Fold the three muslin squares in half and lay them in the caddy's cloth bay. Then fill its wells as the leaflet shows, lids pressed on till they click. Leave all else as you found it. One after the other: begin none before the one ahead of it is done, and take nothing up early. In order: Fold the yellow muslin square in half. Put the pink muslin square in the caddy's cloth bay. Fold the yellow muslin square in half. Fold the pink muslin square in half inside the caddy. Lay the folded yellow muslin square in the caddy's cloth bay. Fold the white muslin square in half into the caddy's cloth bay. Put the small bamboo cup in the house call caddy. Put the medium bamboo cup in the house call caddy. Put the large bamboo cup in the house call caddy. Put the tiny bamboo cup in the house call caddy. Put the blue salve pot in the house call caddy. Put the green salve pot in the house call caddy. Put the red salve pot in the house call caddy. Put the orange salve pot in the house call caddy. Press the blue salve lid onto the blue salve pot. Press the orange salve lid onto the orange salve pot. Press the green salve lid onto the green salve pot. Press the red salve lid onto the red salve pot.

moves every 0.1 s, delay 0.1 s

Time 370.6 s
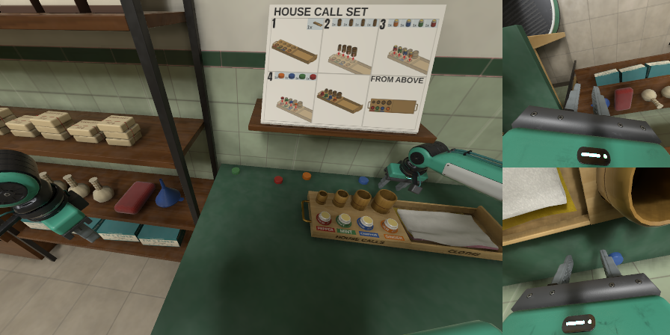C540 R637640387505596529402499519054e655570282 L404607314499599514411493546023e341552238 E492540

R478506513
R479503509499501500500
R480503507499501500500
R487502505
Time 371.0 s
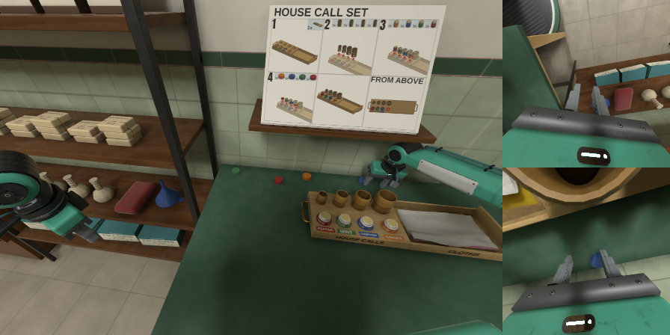C540 R627644394505596526402500521054e650574291 L404607314499599514411493546023e341552238 E492540

hold
R500498499
hold
hold
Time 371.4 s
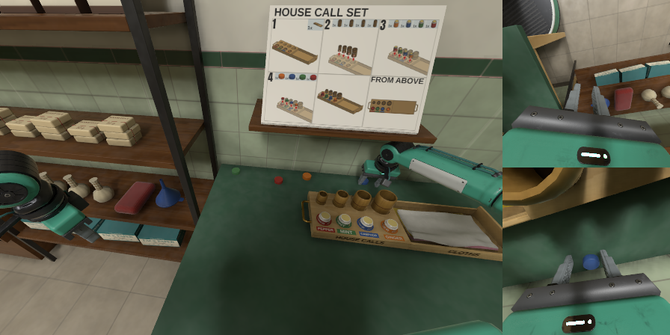C540 R624645395505597526402500522054e649575293 L404607314499599514411493546023e341552238 E492540

hold
hold
R500501504
R500503510
R500504513
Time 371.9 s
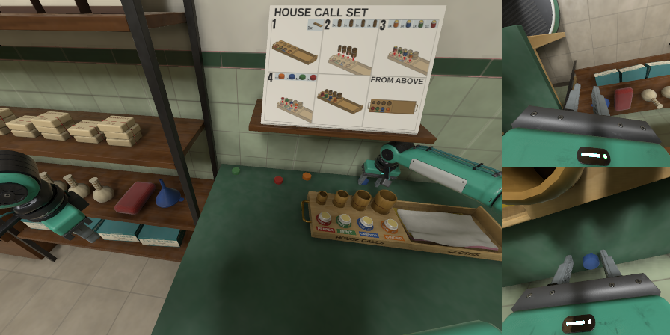C540 R624645396505596526402500522054e648575294 L404607314499599514411493546023e341552238 E492540

R500504513
R500504512
R500503511
R500501506
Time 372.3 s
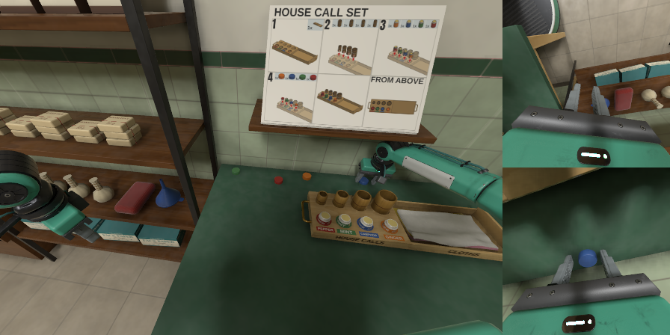C540 R624647402505597525402500521054e645577298 L404607314499599514411493546023e341552238 E492540

hold
R500499499
R500499499
R500499499500500500493
hold
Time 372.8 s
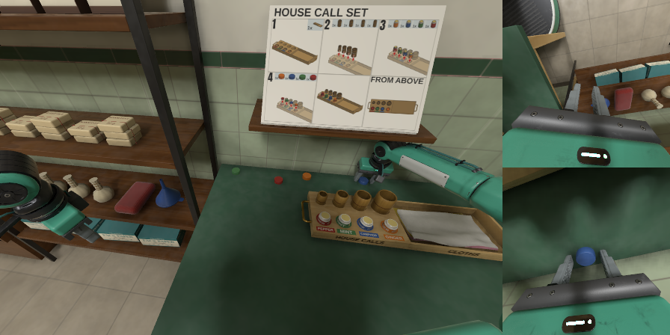C540 R624648403505597526402500521054e644578300 L404607314499599514411493546023e341552238 E492540

R500499499500500500493
hold
R500499499500500500493
hold
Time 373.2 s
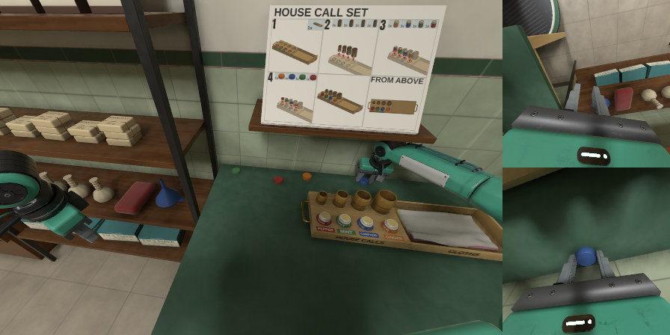C540 R624648403505597525402500521040e643578300 L404607314499599514411493546023e341552238 E492540

R500498499501500500493
hold
R500499499500500500493
hold
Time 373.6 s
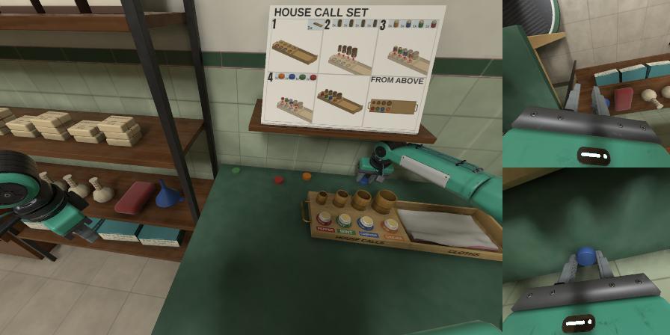C540 R624648403505596526402499521037e644578299 L404607314499599514411493546023e341552238 E492540

hold
R501495495
R503492490
R512492484
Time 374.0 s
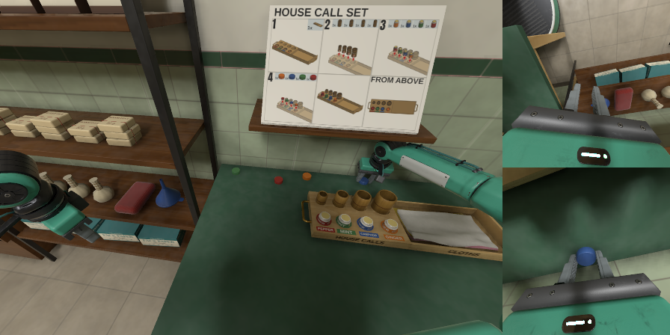C540 R624647403505597526402500521037e644578299 L404607314499599514411493546023e341552238 E492540

R520493479500499500500
R525494476
R526493475500499500500
R525489475
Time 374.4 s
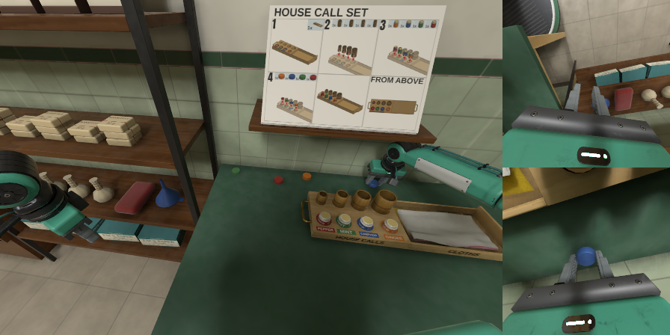C540 R632645395505596526402500521037e650575291 L404607314499599514411493546023e341552238 E492540

R523483475500499500500
R523481474500498500500
R521482472
R512486467499498500500
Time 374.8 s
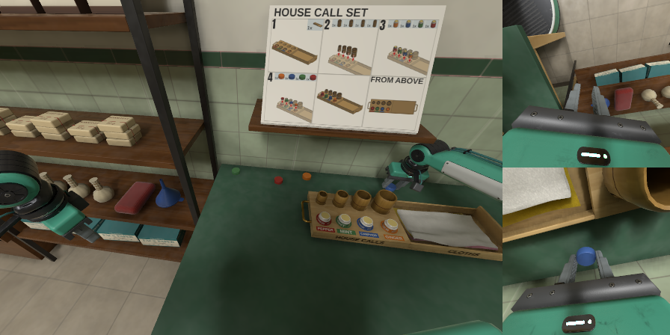C540 R642639385505596526402500519037e656570280 L404607314499599514411493546023e341552238 E492540

R501490461499498500500
R494491458500498500500
R493492458500498500500
R493492458500497501500
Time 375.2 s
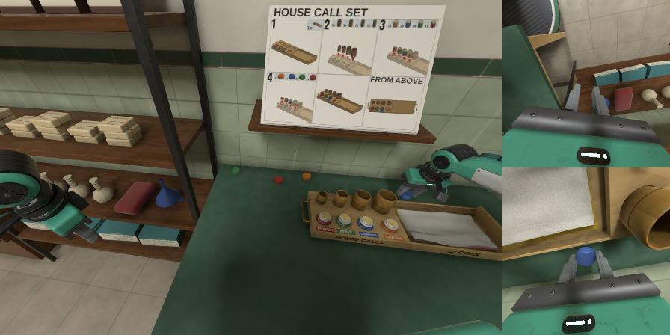C540 R644634370504596526401500516037e661564266 L404607314499599514411493546023e341552238 E492540

R492492459500497501500
R484492462500497500500
R474492465499497500500e502491477
R469492467499496500500e501495480
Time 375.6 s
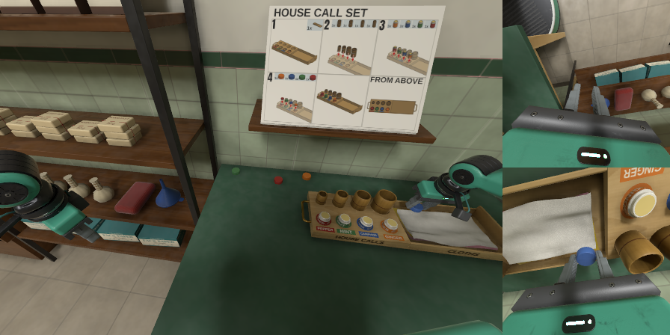C540 R640631354503596527401500512037e663556252 L404607314499599514411493546023e341552238 E492540

R467492470500496501500
R462495482
R456498495500498500500
R453500503499498500500
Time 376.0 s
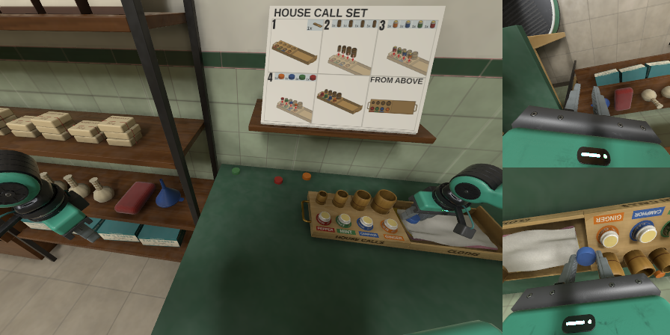C540 R626629342502596527400499508037e663554245 L404607314499599514411493546023e341552239 E492540

R453500503
R454499503500498500500
R456499502
R466503502
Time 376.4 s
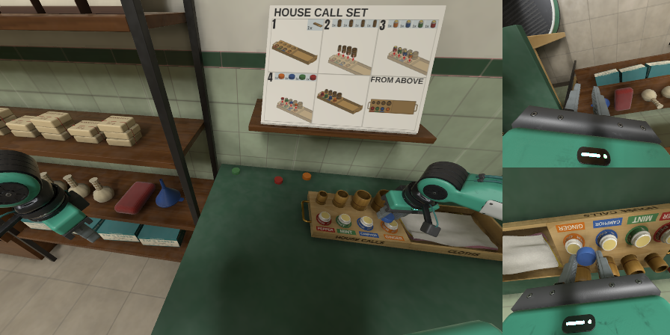C540 R607629343501597526400500505037e663559256 L404607314499599514411493546023e341552238 E492540

R478507502500500501500
R490505501
hold
hold
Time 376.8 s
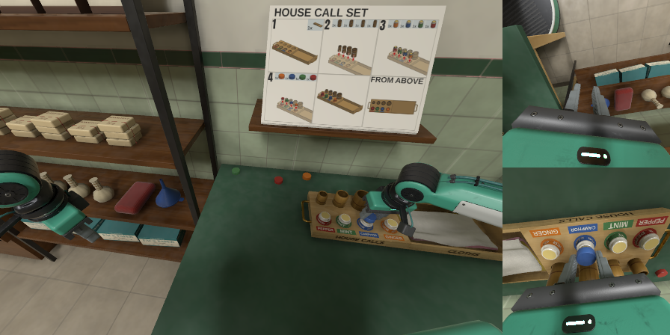C540 R597631344501597526400500505037e661563264 L404607314499599514411493546023e341552238 E492540

hold
hold
hold
R500500499
hold
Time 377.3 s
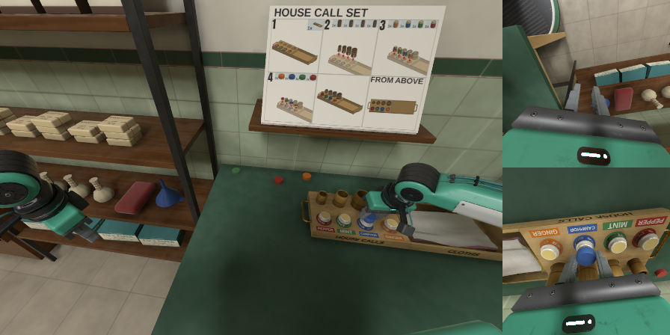C540 R597631344501597526400499505037e661563265 L404607314499599514411493546023e341552238 E492540

hold
hold
R500501499
R501503499
hold
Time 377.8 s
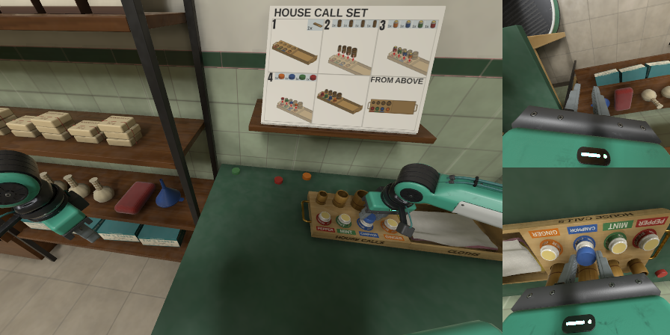C540 R597632344501597526400499505037e661563265 L404607314499599514411493546023e341552238 E492540

hold
R500499499
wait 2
R500501499
R500503499
R500504499
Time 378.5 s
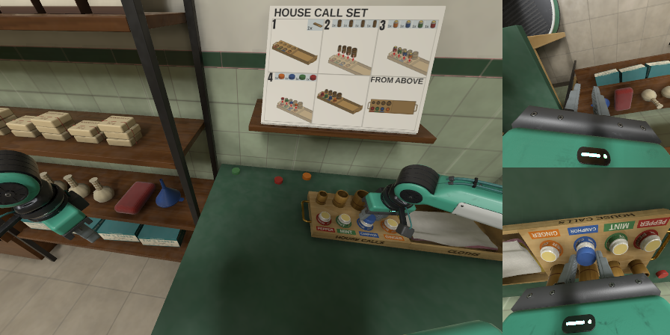C540 R597632344501597526400499505037e661563265 L404607314499599514411493546023e341552238 E492540

R500503499
R500504500
R500504500
hold
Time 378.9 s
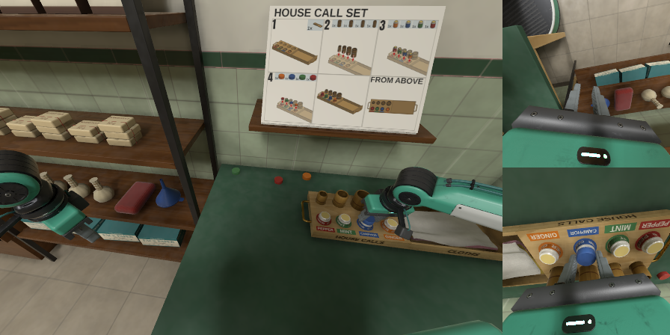C540 R597634344501597526400499504037e661563265 L404607314499599514411493546023e341552238 E492540

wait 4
R500501499
R500503499
R500504499
R500505499
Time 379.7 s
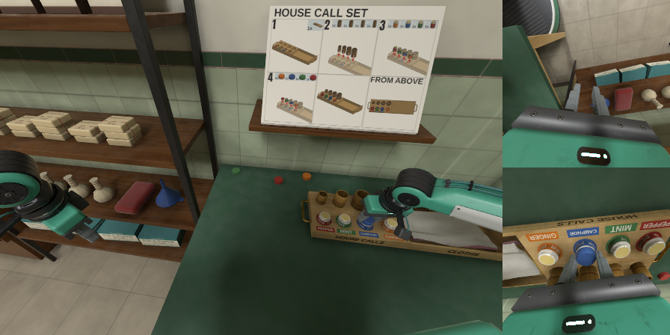C540 R597635345501596527400500505037e661564265 L404607314499599514411493546023e341552238 E492540

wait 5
R501506499
R501508499
R500509499
R500510499
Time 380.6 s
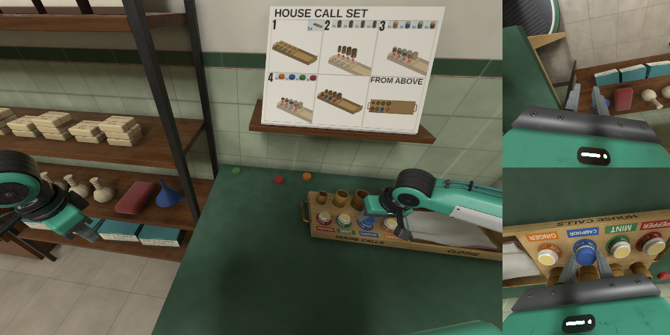C540 R597635345501596527400500504037e661564266 L404607314499599514411493546023e341552239 E492540

hold
hold
hold
hold
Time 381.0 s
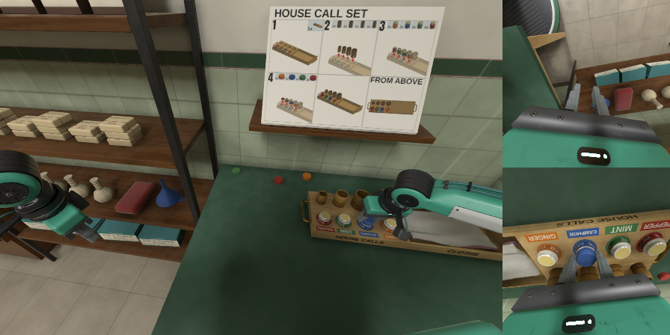C540 R597635345501596527400500505037e661564266 L404607314499599514411493546023e341552239 E492540

hold
R501505499
R501502499
R501500499
R500497499
R500494499
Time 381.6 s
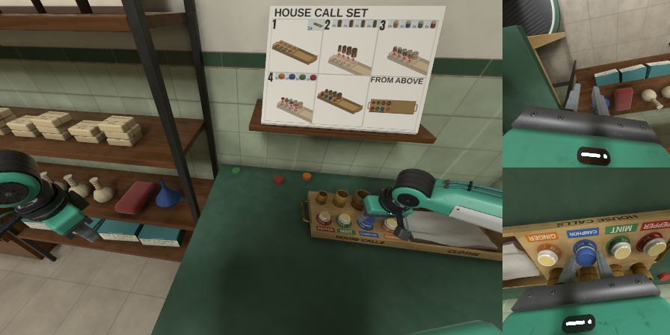C540 R597635345501596526400499504037e661564265 L404607314499599514411493546023e341552238 E492540

R500492499
hold
hold
R500499499
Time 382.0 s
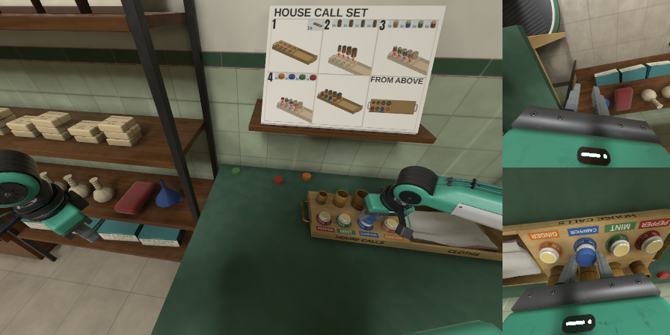C540 R597633344501597526400500505037e661563265 L404607314499599514411493546023e341552238 E492540

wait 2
R500496499500500500490
R500493500
R500494500
hold
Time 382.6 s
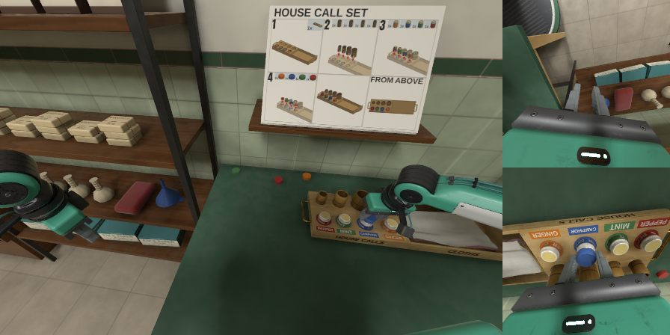C540 R597632344501597526400499504037e661563265 L404607314499599514411493546023e341552238 E492540

hold
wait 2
R500502499
R500504499
R500506499
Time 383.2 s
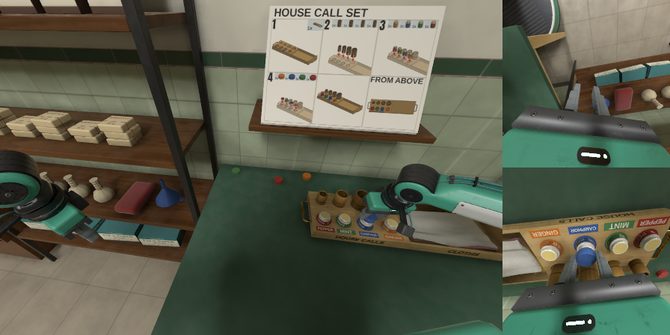C540 R597632344501597526400499505037e661563265 L404607314499599514411493546023e341552238 E492540

R500506499
R499505499
R500505499
R500503499
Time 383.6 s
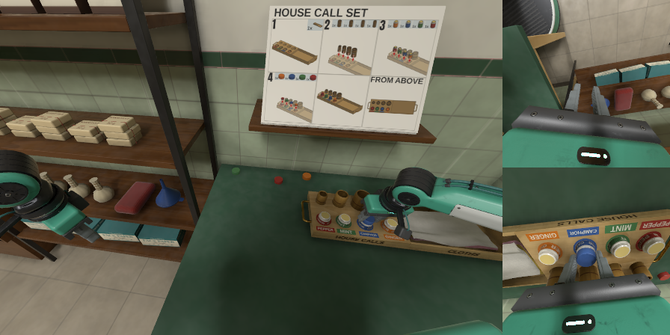C540 R597635345501597526400499505037e661564265 L404607314499599514411493546023e341552238 E492540

hold
hold
R500502499
R500503499
R500505499
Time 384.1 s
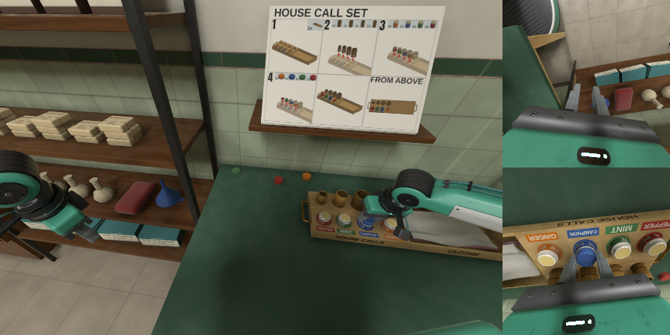C540 R597635345501596526400500505037e661564265 L404607314499599514411493546023e341552238 E492540

R500506499
R500508499
R500510499
R500512499
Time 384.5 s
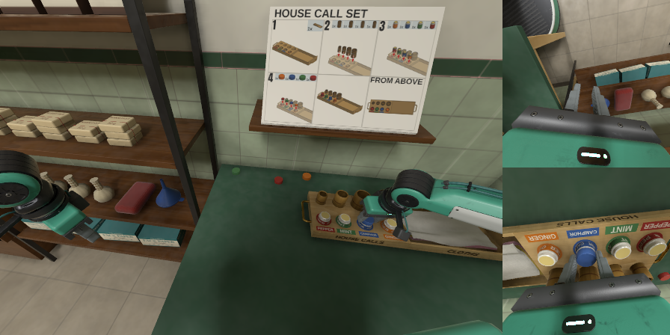C540 R597636345501596527400500505037e661564266 L404607314499599514411493546023e341552239 E492540

R500513499
hold
hold
hold
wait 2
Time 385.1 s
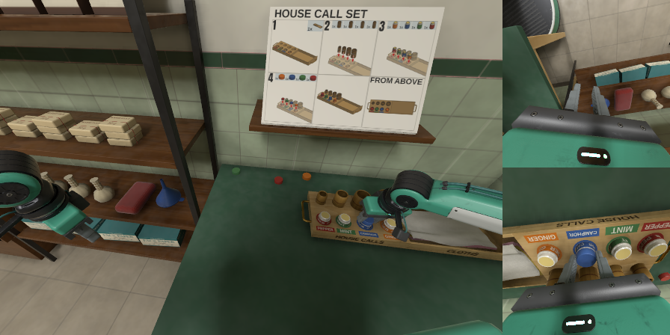C540 R597636345501596527400500505037e661564266 L404607314499599514411493546023e341552239 E492540

R501508499
R501505499
R500502499
R500498499
R500495499
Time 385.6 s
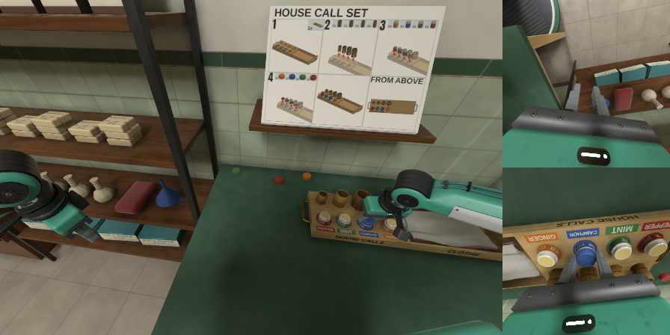C540 R597636345501596526400500505037e661564265 L404607314499599514411493546023e341552239 E492540

R500492499
hold
hold
R500499499
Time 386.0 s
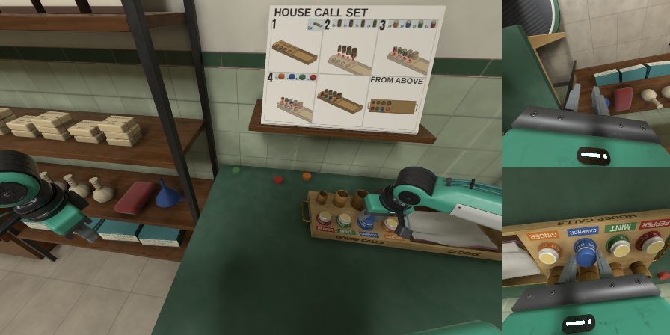C540 R597634345501597526400500505037e661564265 L404607314499599514411493546023e341552238 E492540

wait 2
R500501499
R500502499
R500503499
R500503499
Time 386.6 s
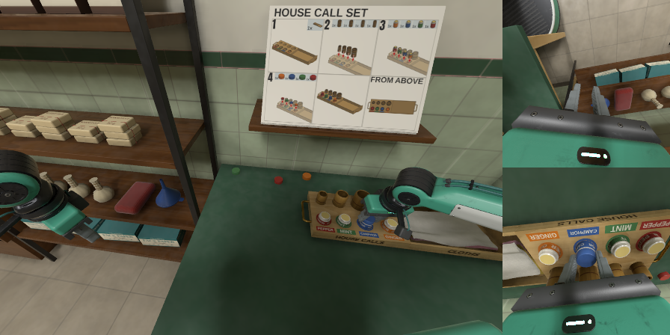C540 R597635344501597526400499505037e661564265 L404607314499599514411493546023e341552238 E492540

R500502499
hold
hold
R500499499501500500510
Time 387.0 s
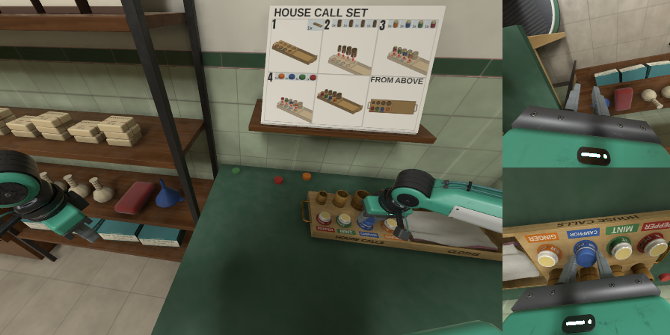C540 R597636344501597526400499505037e661564265 L404607314499599514411493546023e341552238 E492540

hold
hold
hold
R500498499
R499494498
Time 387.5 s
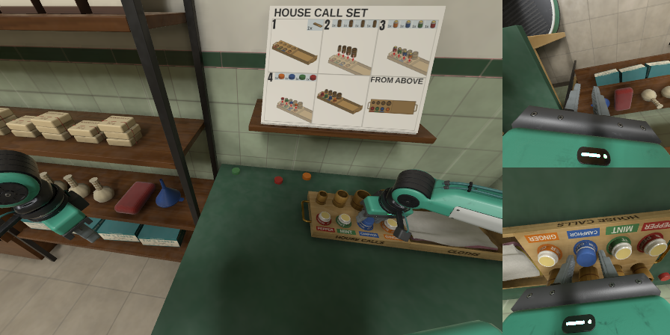C540 R597636344501596527400499505047e661564265 L404607314499599514411493546023e341552238 E492540

R499488496
R500482494
R500480494
R500486496
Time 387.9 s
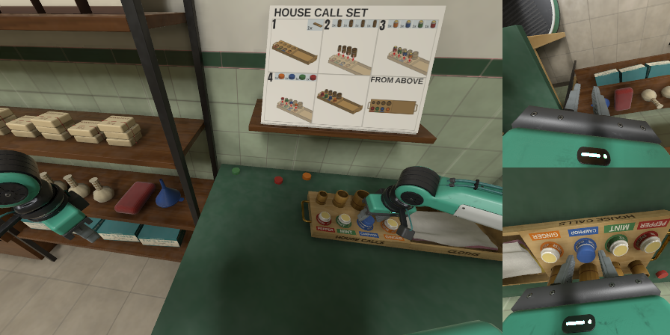C540 R597631343501596527400499505047e661562263 L404607314499599514411493546023e341552238 E492540

R500494498
hold
hold
R480500503
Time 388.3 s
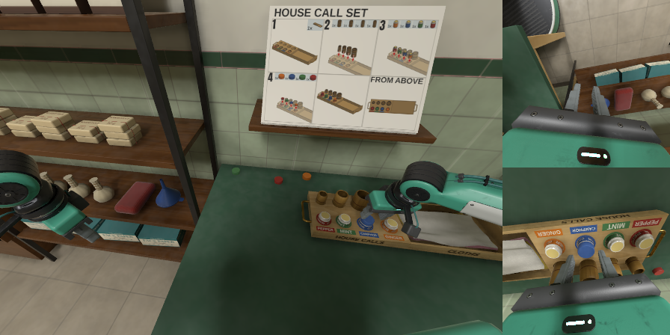C540 R597628342501596527400499505047e662562262 L404607314499599514411493546023e341552238 E492540

R459500507502501500500e489518540
R448500510502502500500e484519551
R450499510502502499500e481518551
R450499508503502500500e476521550
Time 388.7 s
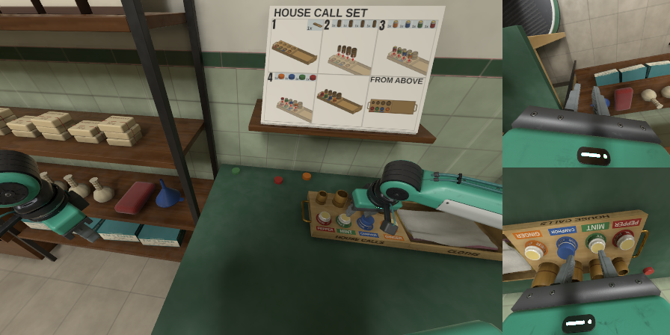C540 R583628345501596528400499506047e658567275 L404607314499599514411493546023e341552238 E492540

R451500508503502500500e474522548
R450500508503502500500e470520549
R452500510502501500503
R459503515502502500500
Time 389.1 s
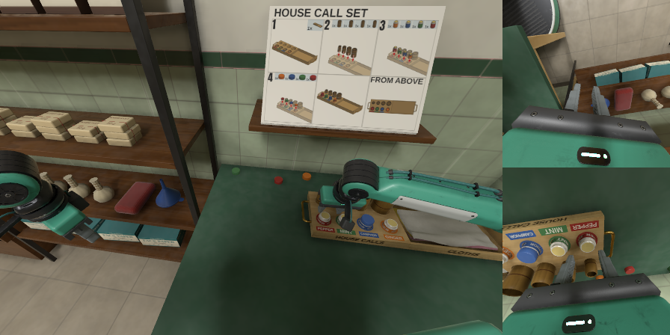C540 R562628349503595532400500509047e647576296 L404607314499599514411493546023e341552238 E492540

R468507519503503500504
R473509522503503500500
R475509522503503500500
R475509522502503500500
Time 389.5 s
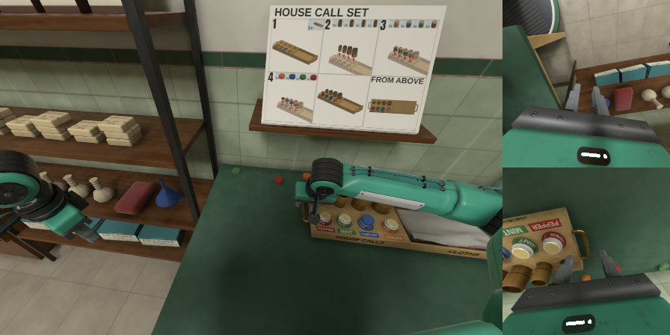C540 R548631357504594535401500513052e634582310 L404607314499599514411493546023e341552238 E492540

R476509523502503500500
R489509528502502500500e482503514
R503509533501502500503
R511509536
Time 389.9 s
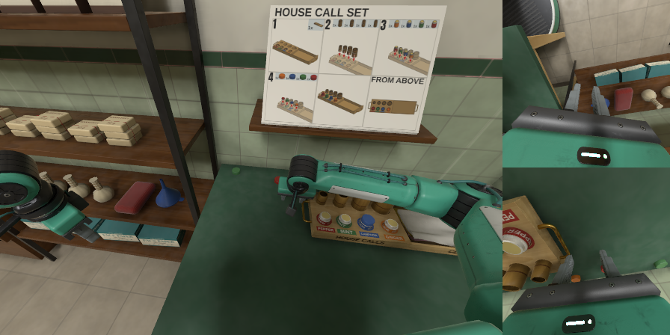C540 R539635367506593537401500517052e624586318 L404607314499599514411493546023e341552238 E492540

R512510535501501501500
R511510535501502500500
R512510535
R518507533499501500500
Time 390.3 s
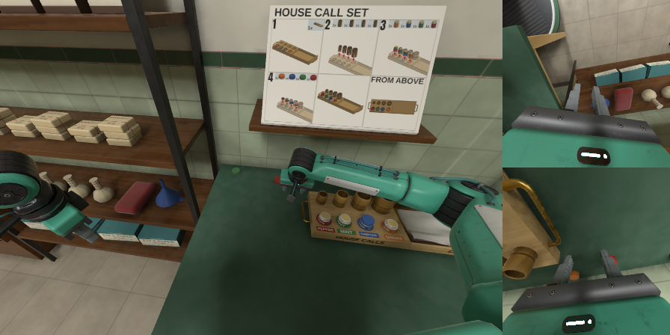C540 R543640383507593537402500519055e622586320 L404607314499599514411493546023e341552238 E492540

R526505529499501501500
R530503527499501501500e504494499
R530504524498501501500
R524502517499501500500
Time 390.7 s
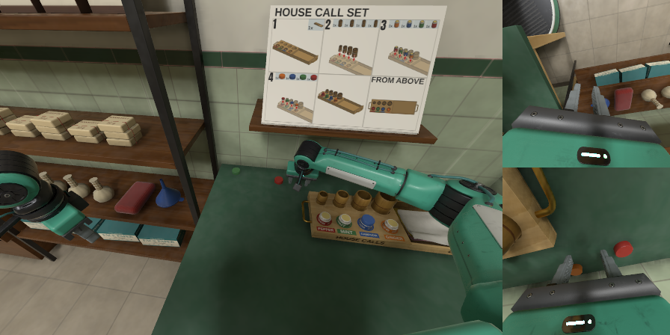C540 R552643396507593535402500521055e622586320 L404607313499599514411493546023e341552238 E492540

R519502509
R516501505
R516501503
R510501501
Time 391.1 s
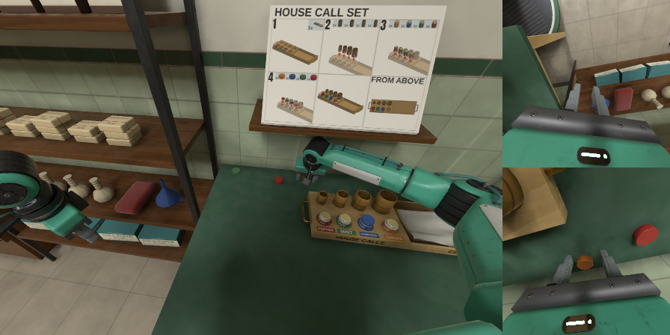C540 R561644402507594534402500521055e624585318 L404607313499599514411493546023e341552238 E492540

R504500500
hold
hold
hold
hold
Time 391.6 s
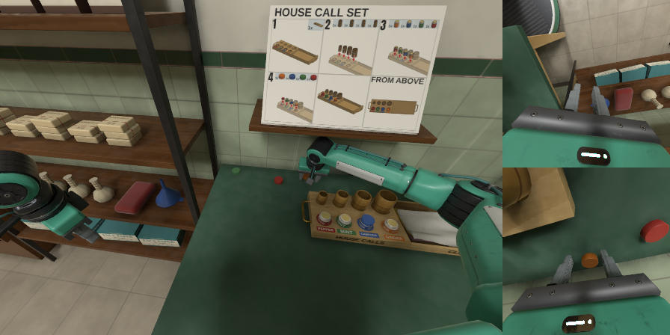C540 R563644402507594534402500521055e625585317 L404607314499599514411493546023e341552238 E492540

hold
R501501504
R501503510
R501504512
R501504512
